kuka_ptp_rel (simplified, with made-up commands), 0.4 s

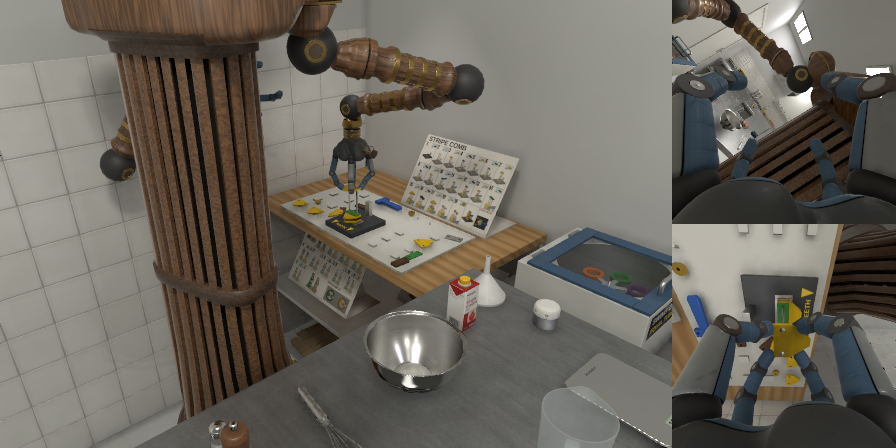R joints 48 77 -119 129 61 -76 -29, 454 -140 1034, 0 1 -100, -45 89 1, 48, tips 0 -32 179, 37 0 179, 0 36 179, -34 0 178. L joints -48 -36 51 141 136 -82 130, 258 93 1388, -25 -92 30, 38 19 90, 138, tips 0 79 179, 78 0 179, 0 -79 179, -78 0 179. Torso joints 573. Base. Camera -1034 -995 1714, 76 48 -44, 52 -85 -2

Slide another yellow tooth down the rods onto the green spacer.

R: PTP_REL {A1 -0.65, A2 -3.50, A3 -4.18, A4 -4.65, A5 -4.15, A6 2.29, A7 -1.09}
R: GRIP(33.5)
L: GRIP(138.2)
